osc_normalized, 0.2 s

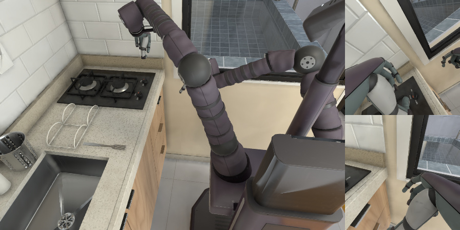R 438 401 294, 0 53 -85, 100 0 0, 62, tips 15 -12 139, 15 95 141, 6 35 80, -9 32 70, -22 32 63. L 398 568 479, 0 0 -100, -100 0 0, 20, tips 15 -16 122, 15 -68 123, 7 -35 80, -9 -32 70, -22 -32 63. Camera -511 302 983, 71 12 -69, 14 -99 -2

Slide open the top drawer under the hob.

[-0.056, 0.218, -0.161, 0.079, 0.002, -0.009, -0.08, 0.000, 0.000, 0.000, 0.000, 0.000, 0.000, 0.000, 0.000, 0.000, 0.000, 0.000, 0.000, 0.000, 0.000, 0.000, 0.000, 0.000, 0.000, 0.000, 0.000, 0.000, 0.66, 0.000, 0.000, 0.000, 0.000, 0.000, 0.000, 0.000, 0.000, 0.000, 0.000, 0.000, 0.000, 0.000, 0.000, 0.000]
